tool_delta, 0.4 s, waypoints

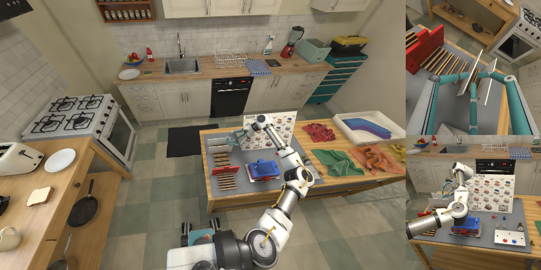R 194 843 572, -70 71 -8, -12 0 99, 24, tips 0 -19 200, 16 9 199, -16 9 199. Base. Camera 996, 0 80 61, 100 1 0

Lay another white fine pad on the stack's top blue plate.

R481498531500500500501t500500499i500500500m500500500 B500500500
